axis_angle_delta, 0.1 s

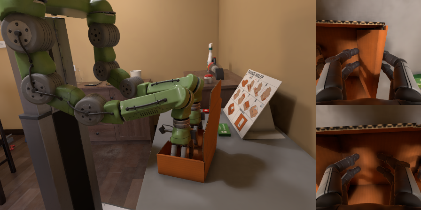R 507 -29 818, 1 0 -100, 8 100 0, 40, tips 18 -28 147, 18 28 147, -18 28 146, -18 -28 147. L 517 132 829, 1 0 -100, 6 100 0, 38, tips 18 25 149, 18 -30 146, -18 -30 146, -18 29 147. Base. Camera 685 -691 1255, -36 89 -29, 93 35 -7

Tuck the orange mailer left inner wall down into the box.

right position: -0.3 -0.3 -1.4; rotation: -0.21 0.98 -0.02 0.6; gripper: 4.5; thumb: 0.0 0.1 0.0; index: 0.0 0.4 0.2; middle: 0.0 0.0 0.0; ring: 0.0 -0.3 0.2
left position: 0.2 -0.1 -0.8; gripper: 4.0; thumb: 0.0 0.6 -0.7; index: 0.0 0.4 -0.1; middle: 0.0 0.0 0.1; ring: 0.0 0.0 0.0
base: 0.0 0.0 0.0
